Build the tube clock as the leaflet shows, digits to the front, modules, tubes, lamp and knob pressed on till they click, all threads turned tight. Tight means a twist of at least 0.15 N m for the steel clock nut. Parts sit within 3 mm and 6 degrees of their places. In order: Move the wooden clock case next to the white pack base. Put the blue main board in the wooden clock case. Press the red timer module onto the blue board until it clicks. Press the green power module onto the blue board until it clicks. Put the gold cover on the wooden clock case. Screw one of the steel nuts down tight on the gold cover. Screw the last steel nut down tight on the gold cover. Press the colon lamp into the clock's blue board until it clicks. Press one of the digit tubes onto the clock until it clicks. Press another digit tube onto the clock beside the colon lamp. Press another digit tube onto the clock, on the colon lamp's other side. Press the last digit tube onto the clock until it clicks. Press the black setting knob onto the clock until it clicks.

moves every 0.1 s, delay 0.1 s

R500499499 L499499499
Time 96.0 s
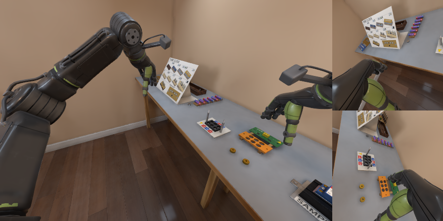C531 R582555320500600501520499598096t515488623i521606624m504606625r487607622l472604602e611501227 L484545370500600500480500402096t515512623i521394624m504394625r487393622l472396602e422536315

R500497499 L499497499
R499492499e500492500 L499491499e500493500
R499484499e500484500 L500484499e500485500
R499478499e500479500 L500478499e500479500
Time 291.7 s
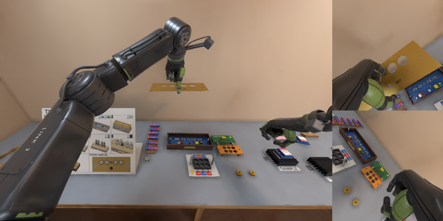C531 R607589337500600500464500593004t517533606i518561608m507544574r490540566l478539559e631558244 L514548377501600492497492400032t515484624i515419625m507456565r490458557l478459552e454529317

hold
L502512498
L505527497
L506539498
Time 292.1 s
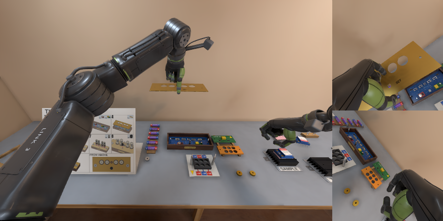C531 R606588337500600500464500593004t517533606i518561608m507544574r490540566l478539559e632558244 L514550377502600492497492400032t515484624i515419625m507456565r490458557l478459552e454530318

L507545498
L507547497
L508547496e497522505
L508547497500499500500
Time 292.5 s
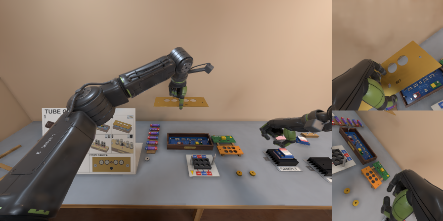C531 R606589337500600500464500593004t517533606i518561608m507544574r490540566l478539559e632558244 L518569377502600492497492400032t515484624i515419625m507456565r490458557l478459552e451541321

L508547497
L509547497
L508547497501500500500
L508546497
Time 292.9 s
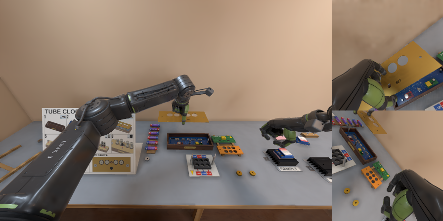C531 R606588337500600500464500593004t517533606i518561608m507544574r490540566l478539559e632558244 L522591376501600492498492400032t515484624i515419625m507456565r490458557l478459552e451551323

L508542497e507520500
L506533498e506515499
L503522498e506510500
L501511498
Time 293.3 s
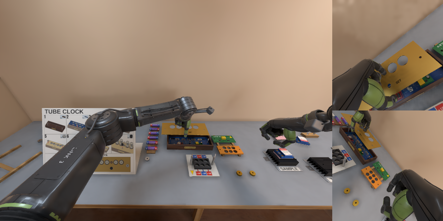C531 R606589337500600500464500593004t517533606i518561608m507544574r490540566l478539559e632558244 L526610375501600492498492400032t515484624i515419625m507456565r490458557l478459552e454561323

hold
L499497500
hold
L500499498
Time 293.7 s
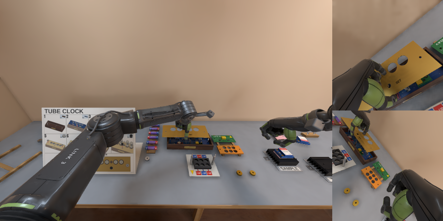C531 R606588337500600500464500593004t517533606i518561608m507544574r490540566l478539559e632558244 L527612375501600492498492400032t515484624i515419625m507456565r490458557l478459552e454561323

L507502494500500501500
L515506489
L515510489500500501500
L509512493
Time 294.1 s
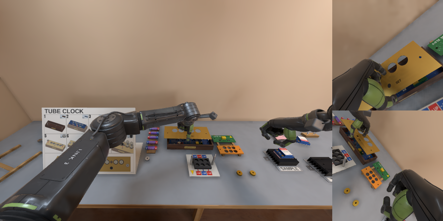C531 R606588337500600500464500593004t517533606i518561608m507544574r490540566l478539559e632558244 L530614373500600492498492400032t515484624i515419625m507456565r490458557l478459552e458562322

L503508497t501493500r500499500
hold
hold
hold
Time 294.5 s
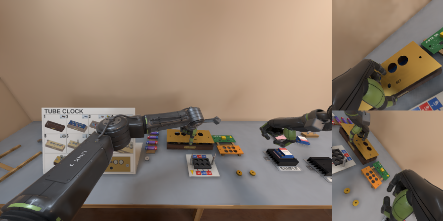C531 R606588337500600500464500593004t517533606i518561608m507544574r490540566l478539559e632558244 L533618371500600492498492400032t515484624i515419625m507456565r490458557l478459552e460564322

hold
hold
L499499499
L499501498
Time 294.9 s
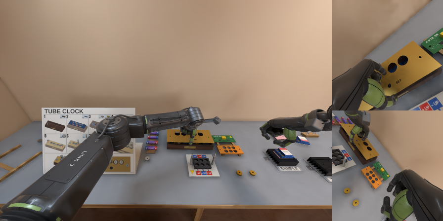C531 R606588337500600500464500593004t517533606i518561608m507544574r490540566l478539559e632558244 L533618371500600492498492400031t516484625i515419625m507456565r490458557l478459552e460564322

L499504498500501499500
L499504499
L498504499
L499504499
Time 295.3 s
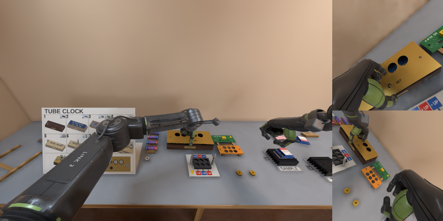C531 R606588337500600500464500593004t517533606i518561608m507544574r490540566l478539559e632558244 L533620371500600492497492400031t516484625i515419625m507456565r490458557l478459552e460565322

L499504499
L499503499
L499502499
hold
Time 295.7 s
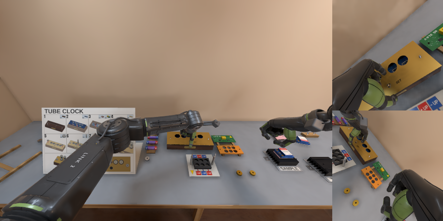C531 R606588337500600500464500593004t517533606i518561608m507544574r490540566l478539559e632558244 L533622371500600492497492400031t516484625i515419625m507456565r490458557l478459552e460566322

hold
hold
hold
hold
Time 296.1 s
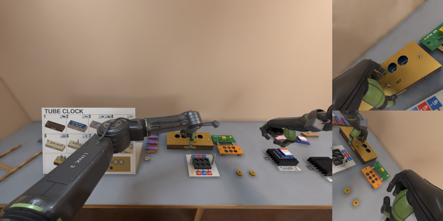C531 R606588337500600500464500593004t517533606i518561608m507544574r490540566l478539559e632558244 L533622371500600492497492400031t516484625i515419625m507456565r490458557l478459552e460567322

L498498500
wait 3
L498499498t500497500i500503500
L498498497t500499500i500500501
L499498496t500502500i500498500
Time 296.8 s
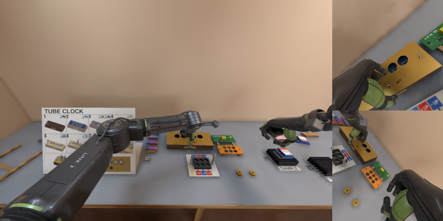C531 R606588337500600500464500593004t517533606i518561608m507544574r490540566l478539559e632558244 L532622371500600492497492400032t516484625i515419625m507456565r490458557l478459552e459567322

L499498496t500504500i500496500
Lt500508500i500496500m500500502r500500502l500500502
L499498498i500497500m500501506r500500503l501502503
L499496499m500501507r500502506l500501505
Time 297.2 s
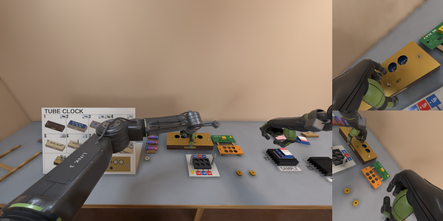C531 R606588337500600500464500593004t517533606i518561608m507544574r490540566l478539559e632558244 L532622370500600492497492400040t516489625i515413626m507456566r490458558l478459553e459567322

L499494500i500500499m500500506
L499491500m500500504r500501504l500500504
L499488499t499500500l500500502
L499483498i500501500r500500502
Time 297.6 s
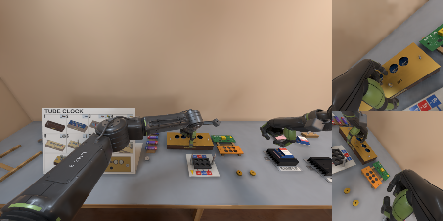C531 R606588337500600500464500593004t517533606i518561608m507544574r490540566l478539559e632558244 L533619370500600492497492400043t516492625i515412625m507457573r490459564l478461558e459566322

L499479499i500502501l501500501
L499479499e503487501
L499482499i500502500
L499489499m500500501
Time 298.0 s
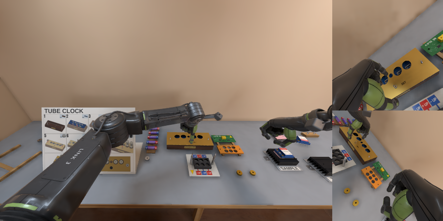C531 R606588337500600500464500593004t517533606i518561608m507544574r490540566l478539559e632558244 L533611370500600492497492400042t515492625i515414626m507457574r490459566l479461559e459561322

hold
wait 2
Li500499501
Lt500505500i502493501m499499511
Lt500512500i505486501m498488533
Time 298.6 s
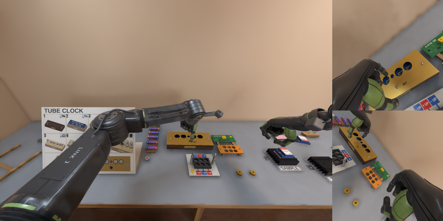C531 R606587337500600500464500593004t517533606i518561608m507544574r490540566l478539559e632558244 L533609370500600492497492400041t515492625i515415625m507457574r490459566l479461559e459559322

Lt500517499i506484499m499458547
Lt500516498i507487498m500444538
Lm502452519
Lm501471504
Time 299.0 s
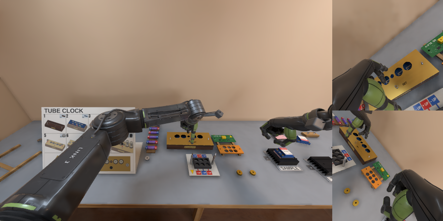C531 R606587337500600500464500593004t517533606i518561608m507544574r490540566l478539559e632558244 L533609370500600492497492400083t515508624i521398626m505423622r490459566l479461559e459559322

Lm501488500
hold
L492496502t500489501i500512501m500510499
L482490508500501500500
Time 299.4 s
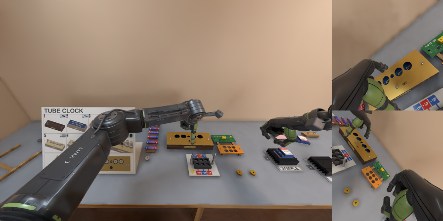C531 R606587337500600500464500593004t517533606i518561608m507544574r490540566l478539559e632558244 L533609370500600492497492400096t515512623i524395624m506394626r490459566l479461559e459559322

L471485514501502500500t500485501i500512500m500512500
L464482518502502500500t500488500i500510499m500512500
L460480519502502500500t500487500i500511500m500512500
L460480520501503500500t500487500i500512500m500512500e472491499
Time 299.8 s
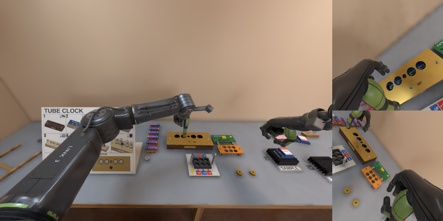C531 R606587337500600500464500593004t517533606i518561608m507544574r490540566l478539559e632558244 L522604375500600493495493400073t515497624i524410625m506408625r490459566l479461559e449557323

L460479520501503500500t500488500i500513500m500512500e472489497
L459479520502502500500t500489500i500511500m500512500
L459480519502502500500t500492500i500505500m500505500
L460479520502503500500t500498500i500504500m500505500
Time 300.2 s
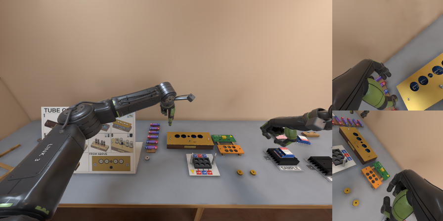C531 R607587337500600500464500593004t517533606i518561608m507544574r490540566l478539559e632558244 L504595384499600495491495400043t515482624i524425625m506424625r490459566l479461559e436553322

L460480520501503500500t500498500i500502500m500502500
L459480520501502500500t501498500i500503500m500503500
L460480519502502500500t500499500i500501500m500501500e484493495
L462481519502502499500t500499500e488492496
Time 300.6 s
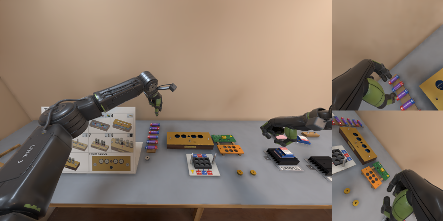C531 R607587337500600500464500593004t517533606i518561608m507544574r490540566l478539559e632558244 L487586393499600497488497401035t515478624i524429625m506428625r490459566l479461559e428551320

L468484516501502499500i500499500
L475488511501502500500
L485490506
L494497502
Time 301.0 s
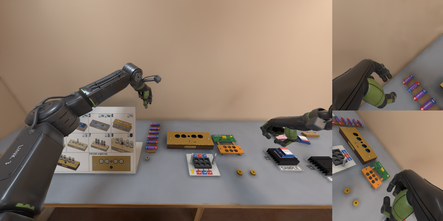C531 R607587337500600500464500593004t517533606i518561608m507544574r490540566l478539559e632558244 L473579401500600499484499401034t515478624i524429625m506429625r490459566l479461559e423548318

hold
hold
hold
L499499498
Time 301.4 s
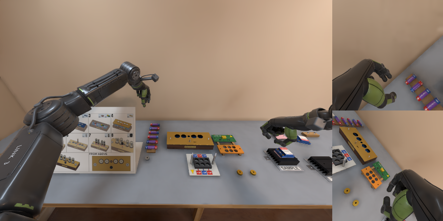C531 R607587337500600500464500593004t517533606i518561608m507544574r490540566l478539559e632558244 L471579402500600500484500401034t515478624i524429625m506429625r490459566l479461559e423548318

hold
B501506505
B502517514
B504529524
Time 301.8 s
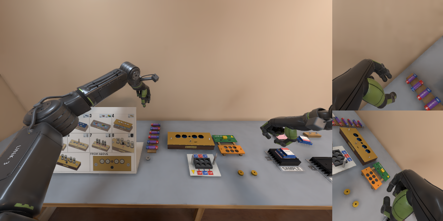C531 R606587337500600500464500593004t517533606i518561608m507544574r490540566l478539559e631558244 L471578401499600500484500401034t515478624i524429625m506429625r490459566l479461559e423548319

B505540533
B506549541
B506557547
B507560551
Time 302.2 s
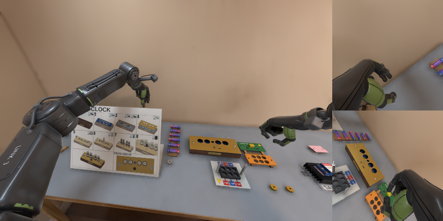C531 R606587337500600500464500593004t517533606i518561608m507544574r490540566l478539559e634558241 L470579402500600499484499401034t515478624i524429625m506429625r490459566l479461559e426549318

B507562552
B506562552
B506560550
B506555547
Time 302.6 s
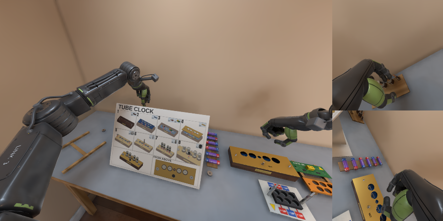C531 R607587337500600500464501593004t517533606i518561608m507544574r490540566l478539559e636558240 L471579401500600499484499401034t515478624i524429625m506429625r490459566l479461559e428548318

B505548541
B504539533
B504528523
B503517514
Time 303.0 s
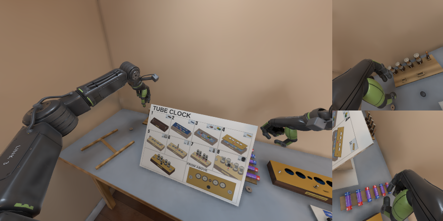C532 R607586337501600499464501593004t517533606i518561608m507544574r490540566l478539559e635558242 L472579401500600499484499401034t515478624i524429625m506429625r490459566l479461559e427548317

hold
hold
hold
hold
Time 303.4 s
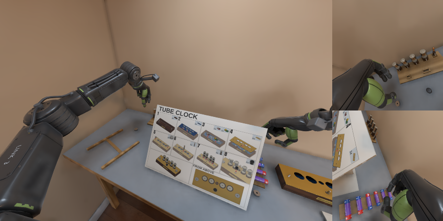C531 R607587337500600500465500593004t517533606i518561608m507544574r490540566l478539559e632558244 L472578401500600500484500401034t515478624i524429625m506429625r490459566l479461559e423548318

hold
hold
hold
hold
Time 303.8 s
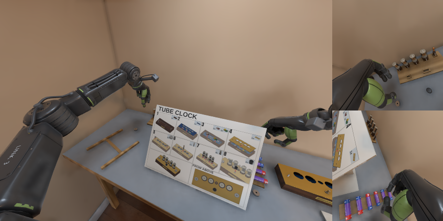C531 R607587337500600500464500593004t517533606i518561608m507544574r490540566l478539559e632558244 L471579401500600499484499401034t515478624i524429625m506429625r490459566l479461559e423548318

hold
hold
L492510500
L484522501
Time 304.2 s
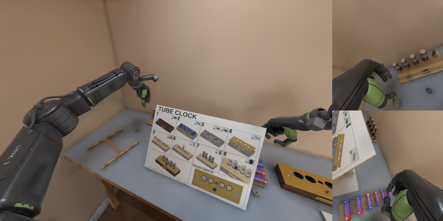C531 R607587337500600500464500593004t517533606i518561608m507544574r490540566l478539559e632558244 L471579401500600500484500401034t515478624i524429625m506429625r490459566l479461559e423548318

L478531501
L475535501
L474537502501499500500
L475537502
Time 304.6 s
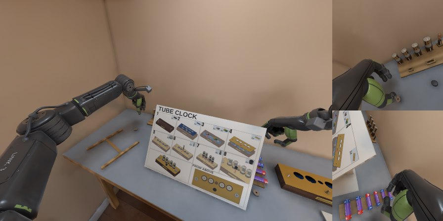C531 R607587337500600500464500593004t517533606i518561608m507544574r490540566l478539559e632558244 L462594402500600500484500401034t515478624i524429625m506429625r490459566l479461559e417555316

L476536501
L477533501e489512493
L481527501
L486520500
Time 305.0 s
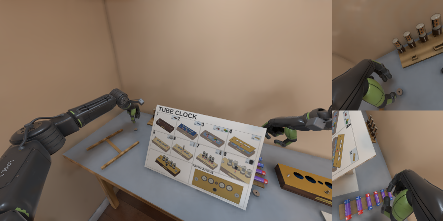C531 R607587337500600500464500593004t517533606i518561608m507544574r490540566l478539559e632558244 L452609403499600500485500401034t515478624i524429625m506429625r490459566l479461559e411563313

L493510500
hold
hold
hold
hold
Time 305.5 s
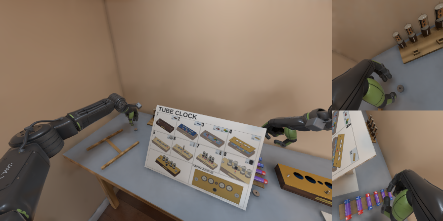C531 R607587337500600500464500593004t517533606i518561608m507544574r490540566l478539559e632558244 L449614404500600500485500401034t515478624i524429625m506429625r490459566l479461559e409565312

hold
L501513499
L501527498
L501529498
L501522499
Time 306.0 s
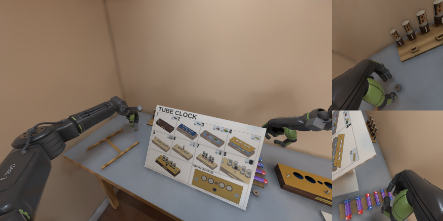C531 R607587337500600500464500593004t517533606i518561608m507544574r490540566l478539559e632558244 L449620403499600500485500401034t515478624i524429625m506429625r490459566l479461559e410567312

L500517499
L499512499
L499507499500499501500
hold
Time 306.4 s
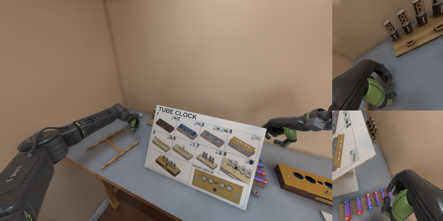C531 R607587337500600500464500593004t517533606i518561608m507544574r490540566l478539559e632558244 L450628403499600500485500401034t515478624i524429625m506429625r490459566l479461559e411571312

L500499499500500500500
Lt500495500i500505500m500505500
hold
Lt500495500i500505500m500505500
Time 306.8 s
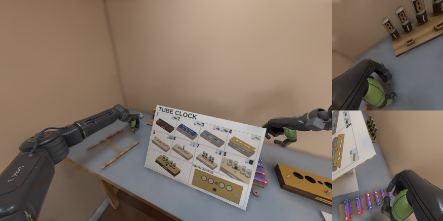C531 R607587337500600500464500593004t517533606i518561608m507544574r490540566l478539559e632558244 L450629403499600500485500401033t515477624i524429625m506430625r490459566l479461559e411571312

Lt500495500i500505500m500505500
Lt500495500i500505500m500505500
Lt500495500i500505500m500505500
Lt500495500i500505500m500505500
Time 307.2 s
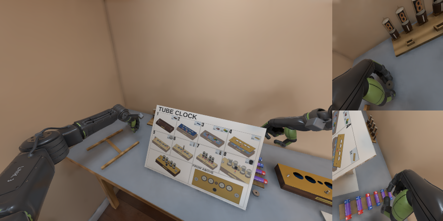C531 R607587337500600500464500593004t517533606i518561608m507544574r490540566l478539559e632558244 L450629403499600500485500401021t515472625i524436625m506437625r490459566l479461559e411571312

Lt500494500i500505500m500505500
Lt500498500i500501500m500501500
Lt501493498i499502499m500501499r500500499l500500499
Lt501491497i499503498m500502498r500500497l500500497
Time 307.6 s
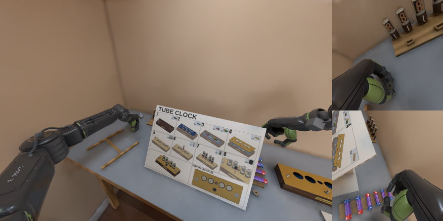C531 R607587337500600500464500593004t517533606i518561608m507544574r490540566l478539559e632558244 L450628403499600500485500401015t515470625i524439626m506440626r490459566l479461559e411571312

hold
Lt501491498i499506499m500505499r500500497
Li499506499m500505499r500500497l501499498
Ll501499498
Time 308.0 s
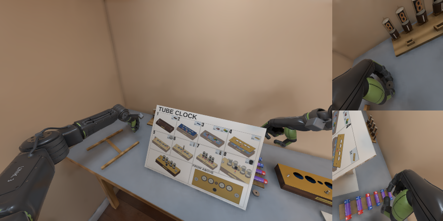C531 R607587337500600500464500593004t517533606i518561608m507544574r490540566l478539559e632558244 L450629403499600500485500401014t515469624i524439625m506440625r490460563l479461557e411571312

L499499499
L499494499r500499497l500500498
L499488499
L500489499
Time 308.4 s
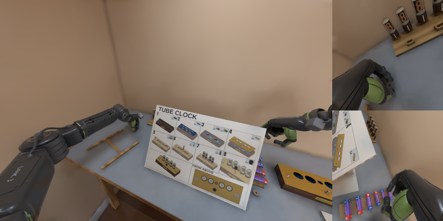C531 R607587337500600500464500593004t517533606i518561608m507544574r490540566l478539559e632558244 L450628403499600500485500401014t515469625i524440626m506441626r490459560l479460555e411571312

Lr500499498l500499498
hold
hold
L501485496500501500500
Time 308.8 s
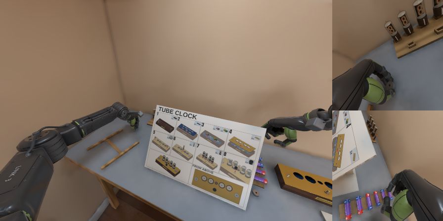C531 R607587337500600500464500593004t517533606i518561608m507544574r490540566l478539559e632558244 L450625403499600500485500401014t515469625i524440626m506441626r490458557l478459552e410570312

L503471490500502500500e491484497
L505465477500505500500e483482493
L508466465500508500500
L510466461500509500500
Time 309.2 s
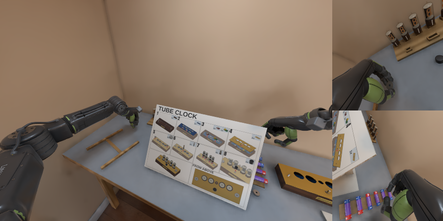C531 R607587337500600500464500593004t517533606i518561608m507544574r490540566l478539559e632558244 L451614396499600500480500402014t515469625i524440626m506441626r490458557l478459552e406564310

L511466461499509500500
L511467460499510500500
L511467460499510499500
L511467460499510499500
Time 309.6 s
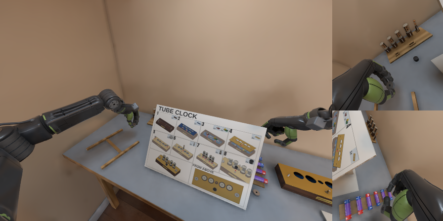C531 R607587337500600500464500593004t517533606i518561608m507544574r490540566l478539559e632558244 L457599379499600500466500406014t515469625i524440626m506441626r490458557l478459552e396560303

L512466461499511500500
L517468462499511500500
L523469464499511500500
L530471468499510500500e507485506
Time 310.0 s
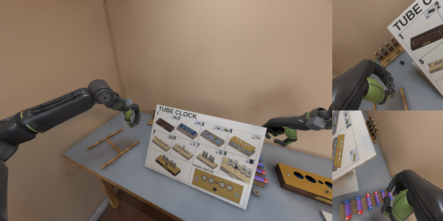C531 R607587337500600500464500593004t517533606i518561608m507544574r490540566l478539559e632558245 L463586363499600500452500412014t515469625i524440626m506441626r490458557l478459552e392556299

L535474472499509500500
L539478475499508500500
L540481478499508500500
L535484483499507500500
